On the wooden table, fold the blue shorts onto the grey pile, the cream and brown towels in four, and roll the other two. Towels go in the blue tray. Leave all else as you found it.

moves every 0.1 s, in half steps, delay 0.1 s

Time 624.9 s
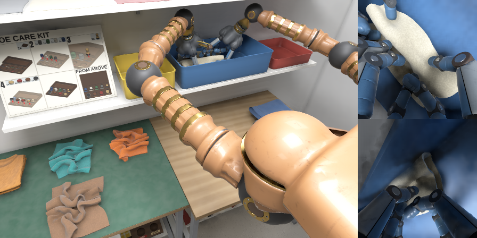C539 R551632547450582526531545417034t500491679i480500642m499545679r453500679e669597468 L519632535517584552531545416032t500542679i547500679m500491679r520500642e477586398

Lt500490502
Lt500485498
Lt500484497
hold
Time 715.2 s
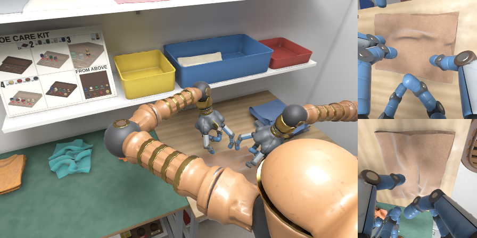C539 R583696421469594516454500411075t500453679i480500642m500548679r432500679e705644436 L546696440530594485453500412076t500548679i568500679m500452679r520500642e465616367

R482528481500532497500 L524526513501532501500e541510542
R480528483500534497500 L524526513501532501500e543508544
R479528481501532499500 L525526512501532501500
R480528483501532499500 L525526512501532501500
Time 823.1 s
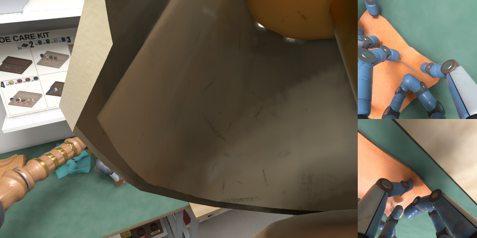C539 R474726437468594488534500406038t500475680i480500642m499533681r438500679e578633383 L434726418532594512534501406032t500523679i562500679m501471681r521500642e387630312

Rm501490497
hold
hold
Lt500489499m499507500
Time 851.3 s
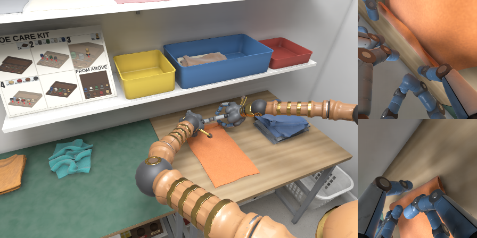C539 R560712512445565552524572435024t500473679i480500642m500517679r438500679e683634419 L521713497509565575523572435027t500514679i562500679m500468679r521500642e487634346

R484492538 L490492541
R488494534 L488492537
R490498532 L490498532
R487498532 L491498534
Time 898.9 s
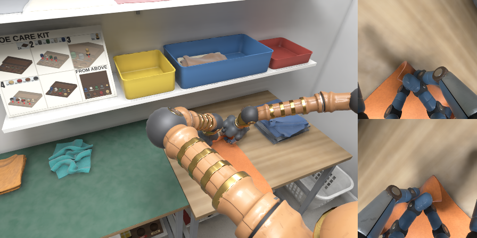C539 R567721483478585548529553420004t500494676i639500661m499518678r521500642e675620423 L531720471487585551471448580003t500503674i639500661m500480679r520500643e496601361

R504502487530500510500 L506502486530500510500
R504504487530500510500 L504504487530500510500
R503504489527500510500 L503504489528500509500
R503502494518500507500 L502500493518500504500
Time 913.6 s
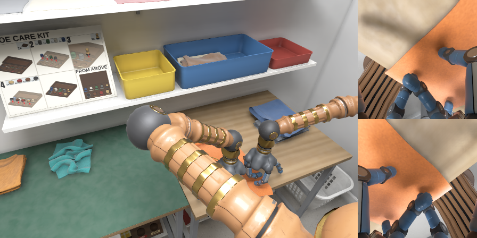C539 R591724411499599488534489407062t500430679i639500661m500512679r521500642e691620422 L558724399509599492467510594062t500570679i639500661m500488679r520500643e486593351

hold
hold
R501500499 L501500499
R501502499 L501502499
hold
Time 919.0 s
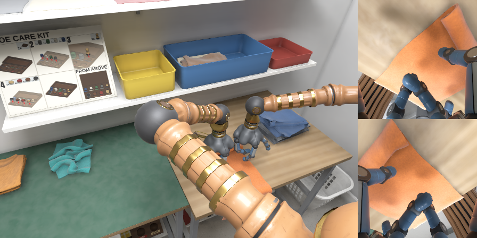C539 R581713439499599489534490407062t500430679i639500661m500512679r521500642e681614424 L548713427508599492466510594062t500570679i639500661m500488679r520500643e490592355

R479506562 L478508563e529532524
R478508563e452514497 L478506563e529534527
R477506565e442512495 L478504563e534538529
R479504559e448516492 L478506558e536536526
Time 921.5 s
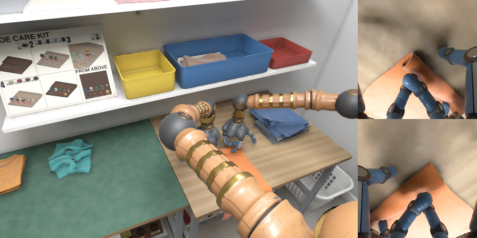C539 R573725461498600490534492406062t500430679i639500661m500512679r521500642e663623421 L539725451508600494466508594062t500570679i639500661m500488679r520500643e503609366

hold
R501498499
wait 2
R503496497
hold
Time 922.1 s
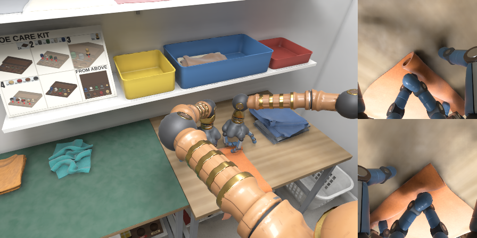C539 R573725461498600491534492406062t500430679i639500661m500512679r521500642e663623422 L539725451508600494466508594062t500570679i639500661m500488679r520500643e503609365

R501498499
L501498499
hold
Lt500483502
Lt500491505
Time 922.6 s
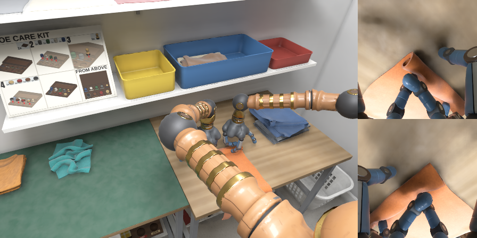C539 R573725461498600491534492406062t500430679i639500661m500512679r521500642e664623422 L539725451508600494466508594062t500569679i639500661m500488679r520500643e503609366

Lt500490504
Lt500486502
Lt500483500
Lt500482499
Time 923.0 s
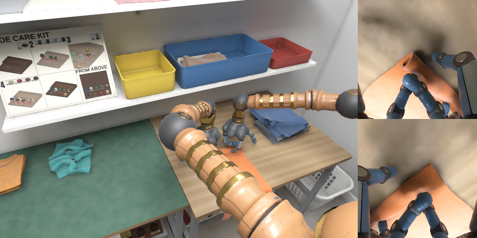C539 R573725461498600491534492406062t500430679i639500661m500512679r521500642e664623422 L539725451508600494466508594044t500551683i639500661m500488679r520500643e503609366

Lt500481497
Lt500480496
Lt500487497
Lt500495498
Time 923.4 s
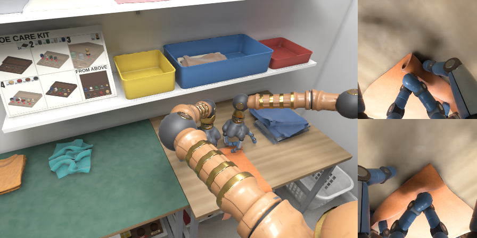C539 R573725461498600491534492406062t500430679i639500661m500512679r521500642e664623422 L539725451508600494466508594019t500527680i639500661m500488679r520500643e503609366

hold
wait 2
Rt500517501
Rt500509504
Rt500509504
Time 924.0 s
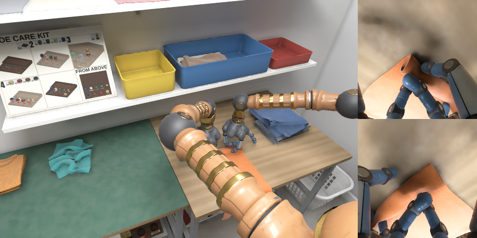C539 R573725461498600491534492406054t500438680i639500661m500512679r521500642e664623422 L539725451508600494466508594017t500525679i639500661m500488679r520500643e503609366

Rt500511502
Rt500513501
Rt500513501
Rt500512501
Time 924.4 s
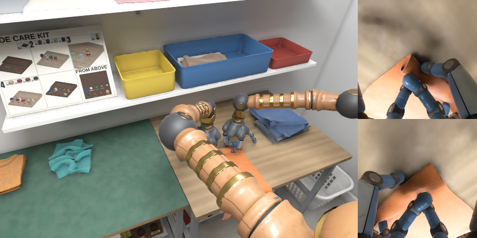C539 R573725461498600491534492406041t500451683i639500661m500512679r521500642e664623422 L539725451508600494466508594017t500525679i639500661m500488679r520500643e503609366

Rt500513500
Rt500514498
Rt500511498
Rt500507499
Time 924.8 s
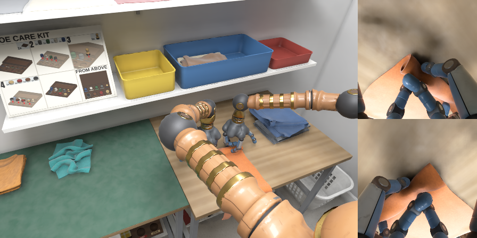C539 R573725461498600491534492406026t500467683i639500661m500512679r521500642e664623422 L539725451508600494466508594017t500525679i639500661m500488679r520500643e503609366

hold
hold
hold
R500498497503500500500 L500498497501500501500
R501498496504500501500 L500498497504500501500
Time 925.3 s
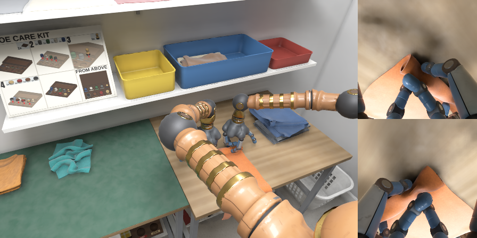C539 R573725461498600491534492406022t500471682i639500661m500512679r521500642e664623422 L539725451508600494466508594017t500525679i639500661m500488679r520500643e503609366

R501496496507500504500 L501496496507500502500
R501498496506500503500 L503496497506500503500
R503498497
hold
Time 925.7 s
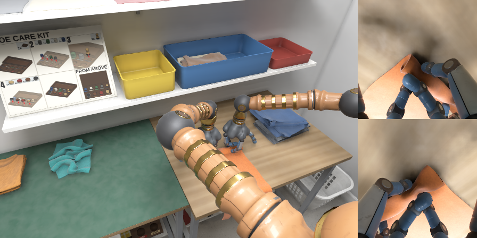C539 R573725461496600495534496406021t500471682i639500661m500512679r521500642e666623422 L539724451506600498466504594017t500525679i639500661m500488679r520500643e501607365

hold
hold
R501498496508500503500 L501498496508500503500
R503496494517500506500e518490504 L502496493517500506500
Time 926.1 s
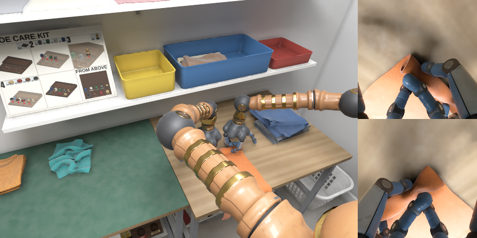C539 R573725461496600495534497406021t500471682i639500661m500512679r521500642e666623422 L539725451505600499466503594017t500525679i639500661m500488679r520500643e502607365

R503496494520500506500 L502494493520500506500
R503496494521500507500 L502496493520500506500
R502498493520500509500 L503498494520500506500
R503498494518500507500 L501498496521500507500e497474497
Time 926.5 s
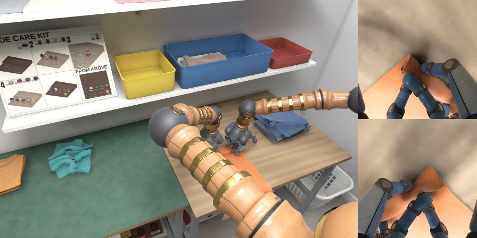C539 R573724461491599511534513407021t500471682i639500661m500512679r521500642e673619423 L539724451501599513467488593017t500525679i639500661m500488679r520500643e497601362

R503498494518500507500 L503496494520500506500
R502496493518500507500e513492502 L502496493518500507500e487502493
R503496494520500506500 L500498492518500507500e482516487
R501498496520500506500 L502498493520500506500
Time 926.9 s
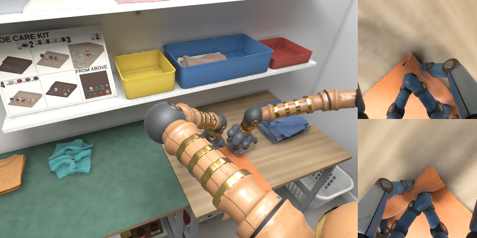C539 R573724460486596525533528410021t500471682i639500661m500512679r521500642e678617423 L539724451495596528468472590017t500525679i639500661m500488679r520500643e495596360

R502498493518500507500 L501498496520500506500
R504498493518500507500 L503498494518500507500
R504498490518500507500 L506498489518500507500
R506500486518500507500 L507500485520500506500
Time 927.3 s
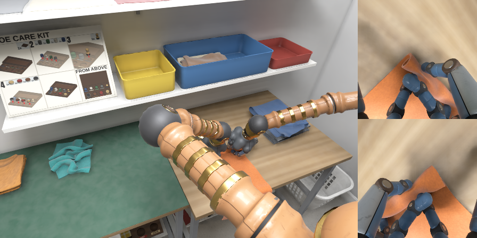C539 R574723460481590538531543415021t500472682i639500661m500512679r521500642e682617423 L539723450490590541470458585017t500525679i639500661m500488679r520500643e492596358

R504500484520500506500 L504500484520500506500
R504500484520500506500 L504500484518500507500
R504500484518500507500 L504500484518500507500
R506500486517500506500 L506500486517500506500
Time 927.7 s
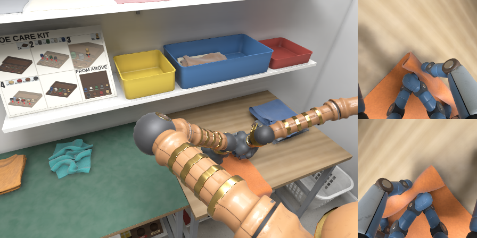C539 R574723457476583551528556422021t500472682i639500661m500512679r521500642e686621423 L541723447486583554472444578017t500525679i639500661m500488679r520500643e488601355

R504498490510500504500 L504498490511498503500
R501498496
L501498499501500501500
hold
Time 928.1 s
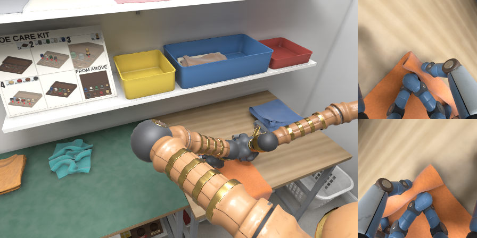C539 R575723456474579556527561426021t500472682i639500661m500512679r521500642e688624422 L541723446484579559473439574017t500525679i639500661m500488679r520500643e486605353

hold
R503498494494500497500 L502498493494500497500
R504498490489500494500 L503498489487500496500
R504498487486500494500 L503498489483500494500
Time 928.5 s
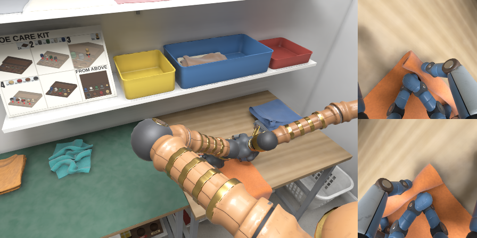C539 R575723455475581553528558424021t500472682i639500661m500512679r521500642e687623422 L541723445485581557472441576017t500525679i639500661m500488679r520500643e487604353

R504496490484500496500 L504498490483500494500
R504496490483500494500 L504496490484500496500
R504498487483500494500 L506498489483500494500
R503498486484500496500e487482504 L504498487485500493500
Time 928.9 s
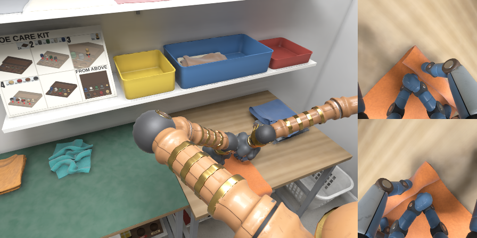C539 R576723453479588543530548417021t500472682i639500661m500512679r521500642e686619423 L542723443488588546470452583017t500525679i639500661m500488679r520500643e488599354

R506498486487500496500e489488503 L504498484486500494500
R507498485487500496500e490496501 L503498483484500496500
R504498484487500496500 L506498486484500496500e513486510
R502498490 L506498492e511490509
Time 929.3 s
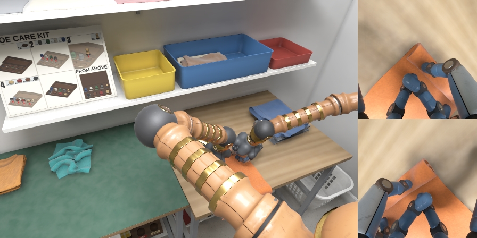C539 R577724449482592534531538413021t500472682i639500661m500512679r521500642e686616423 L543724440492593536468463587017t500525679i639500661m500488679r520500643e489595355

R501498496
R503498497499500499500
L500498497
hold
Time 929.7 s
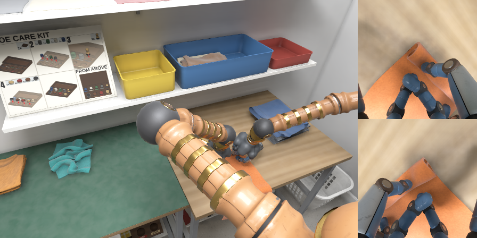C539 R578724449483593532532536412021t500472682i639500661m500512679r521500642e685616423 L544724439493594534468466588017t500525679i639500661m500488679r520500643e491593356

R500500497 L500500497499500499500
R502500493496500499500 L503500492494500497500
R504498487492500497500 L504498487492500497500
R506498486490500496500 L504498484490500496500
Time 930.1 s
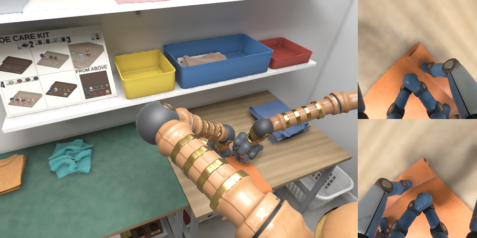C539 R578724448484594529532533411021t500472682i639500661m500512679r521500642e685616423 L544724438494595531468469589017t500525679i639500661m500488679r520500643e491593356

R507498485489500497500 L504498484489500497500
R504498484489500497500 L506498486489500497500
R504500487492500497500 L507498487490500496500
R504500487492500497500 L504500487490500496500
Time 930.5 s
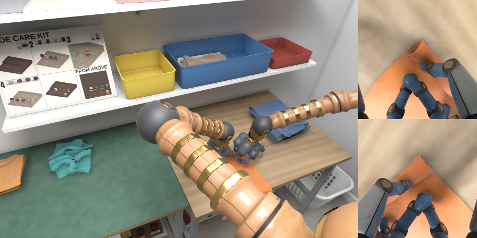C539 R579724444486597522533525409021t500472682i639500661m500512679r521500642e685615423 L545724435497597524467477591017t500525679i639500661m500488679r520500643e491593356

R504498487492500497500 L503500489490500496500
L502498493493500498500e506506506
L501498496e507504507
Le504506504
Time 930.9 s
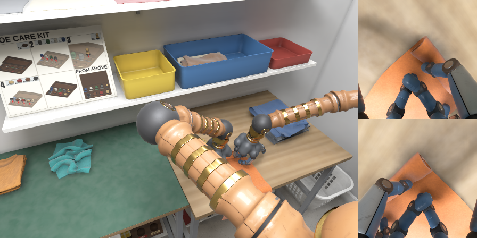C539 R579724443488598518533521408021t500472682i639500661m500512679r521500642e685615423 L546724433499598518466483593017t500525679i639500661m500488679r520500643e491593356

hold
hold
L499486499492500497500
L500472500483500494500
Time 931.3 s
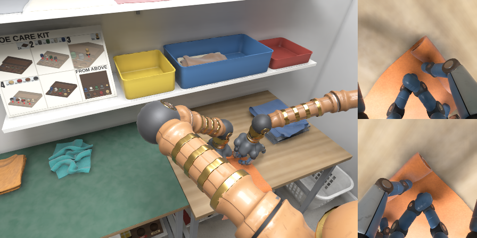C539 R579724443488598518533521408021t500472682i639500661m500512679r521500642e684615423 L546724433499599517466484593017t500525679i639500661m500488679r520500643e491593357

L501468501479500493500
L501470501479500493500e510510507
Re493502501 L496478513486500494500e511516511
L491486525492500497500e514524514
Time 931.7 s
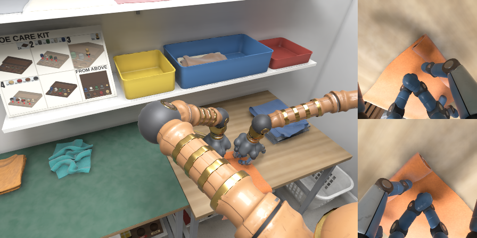C539 R580724443488598518533521408021t500472682i639500661m500512679r521500642e685615423 L546718434504600502466499594017t500525679i639500661m500488679r520500643e492593357

L490492530494500497500e517520514
L490496527
L496496516
L499494504500500500500
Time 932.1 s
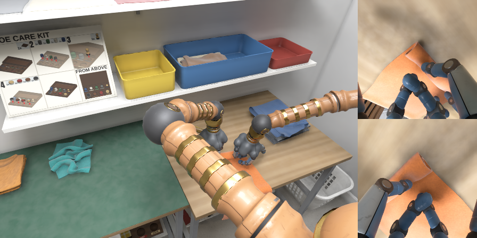C539 R579724443488598518533521408021t500472682i639500661m500512679r521500642e684615424 L543716440506600498466504594017t500525679i639500661m500488679r520500643e494596359

hold
hold
Lm500493501
hold
Lm500493501
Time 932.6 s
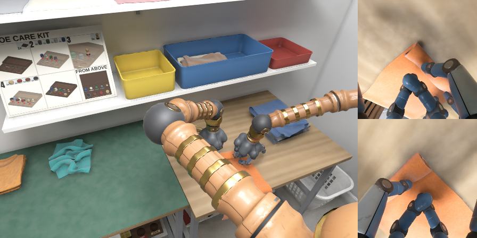C539 R580724443488598518533521408021t500472682i639500661m500512679r521500642e684615424 L543716440506600498466504594018t500525679i639500661m500487679r520500643e494596359

Lm500493500
L501498499m500493500
Lm500493500
Lm500493500
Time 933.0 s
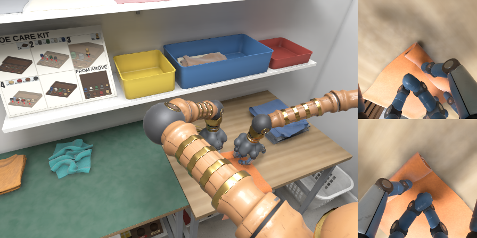C539 R580724443488598518533521408021t500472682i639500661m500512679r521500642e684615424 L543716440506600498466504594027t500525679i639500661m500478680r520500643e494596359

Lm500493500
Lm500493500
Lm500493499
Lm500492500
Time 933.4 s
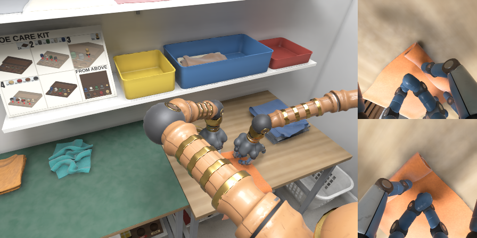C539 R580724443488598518533521408021t500472682i639500661m500512679r521500642e684615424 L543716440506600498466504594035t500525679i639500661m500470680r520500643e494596359

Lm500491500
L500500500m500489501
L497506508m500489501
L493510518497500500500m500488501
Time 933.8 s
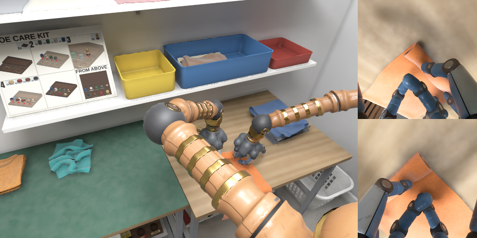C539 R580724443488598518533521408021t500472682i639500661m500512679r521500642e684615424 L543716440506600498466504594045t500525679i639500661m500460680r520500643e494597360

L491512523m500488501
L493516521m500488501
L497532511499500499500m500488500
L499540504497500500500m500488500e524540516
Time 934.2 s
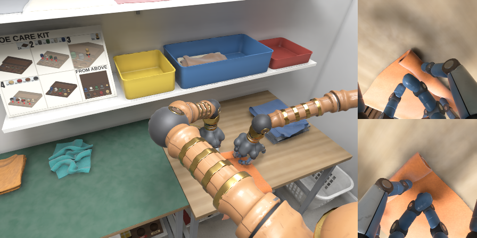C539 R580724443488598518533521408021t500472682i639500661m500512679r521500642e684615424 L541719445507600497466506594059t500525679i639500661m500446681r520500643e497602362

L499528499m500489500e518528513
Lm500488499e508514506
Lm500489499
Lm500489498
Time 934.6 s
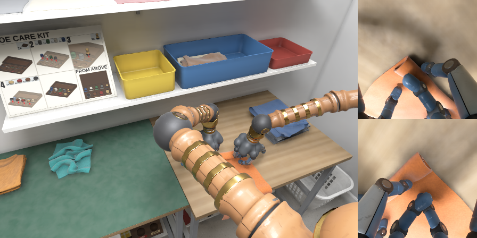C539 R580724443488598518533521408021t500472682i639500661m500512679r521500642e684615424 L541726446507600495466507594073t500525679i639500661m500432681r520500643e499607363

L503500497m500492499
hold
R500494500496500499500
R500482503486500494500
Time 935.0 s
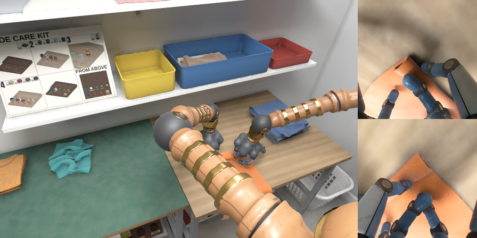C539 R580724443488598518533521408021t500472682i639500661m500512679r521500642e684614424 L541725446507600495466507594084t500525679i639500661m500422679r520500643e499607363

R500472506477500491500
R497470506475500491500
R494472511477500491500
R488478525483500494500
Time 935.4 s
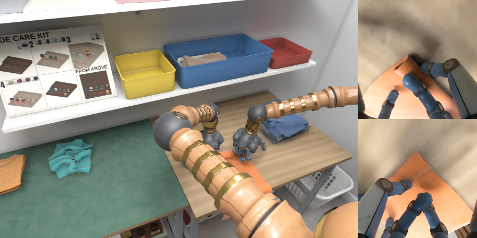C539 R579719444493600503534505406021t500472682i639500661m500512679r521500642e681613424 L541725446507600495466507594084t500525679i639500661m500421679r520500643e499607363

R488486531492500497500
R494492517496500499500
R500496503e486500500 L500498497
hold
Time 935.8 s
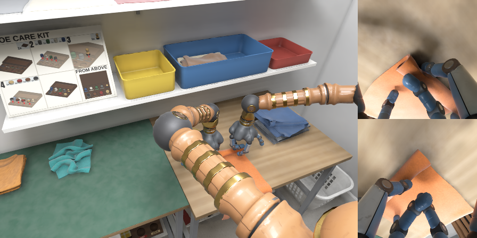C539 R577716449496600494534496406021t500472682i639500661m500512679r521500642e676614424 L541725446507600495466507594084t500525679i639500661m500421679r520500643e499606363

hold
Rt500508496m500507500
Rt500503497m500507501
Rt500500498m500507501
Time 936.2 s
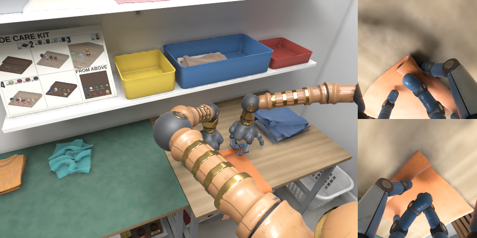C539 R577716449496600494534496406020t500473681i639500661m500513679r521500642e676613424 L541725446507600495466507594084t500525679i639500661m500421679r520500643e499606363

Rm500507500
Rm500507500
Rm500507500
Rt500499500m500507500
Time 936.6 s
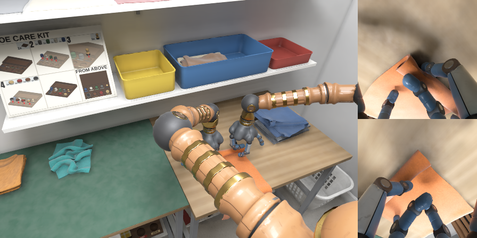C539 R577716449496600494534496406028t500474679i639500661m500522679r521500642e676613424 L541725446507600495466507594084t500525679i639500661m500421679r520500643e499606363

Rm500507500
Rm500507499
Rm500508500
Rm500510501
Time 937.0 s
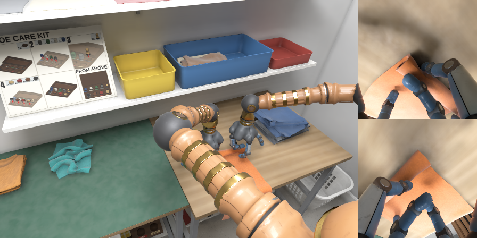C539 R577716449496600494534496406037t500473679i639500661m500530679r521500642e676613424 L541725446507600495466507594084t500525679i639500661m500421679r520500643e499606363

Rm500511502
R500500500m500511502
R496506510m500512501
R493510518m500511501
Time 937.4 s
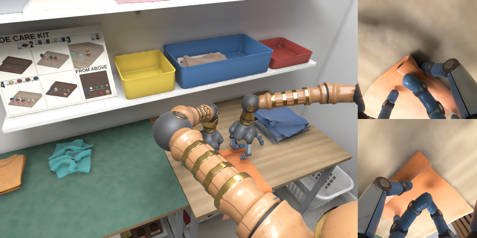C539 R577716449496600495534496406049t500473679i639500661m500541680r521500642e676613424 L541725446507600495466507594084t500525679i639500661m500421679r520500643e499606363

R491514523499500499500m500511501
R493518521m500512500
R497530514497500500500m500511500
R499540504497500500500m500511500e475530494
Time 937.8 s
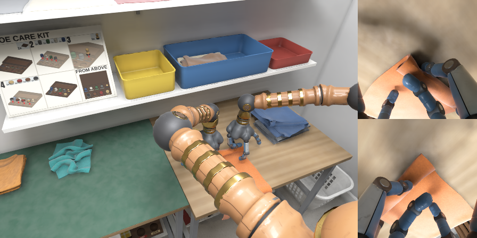C539 R576720454497600493534495406062t500473679i639500661m500555681r521500642e671617423 L541725446507600495466507594084t500525679i639500661m500421679r520500643e499606363

R501528499499500499500m500512499
R501508499m500511499
Rt500498501m500511499
Rm500511499
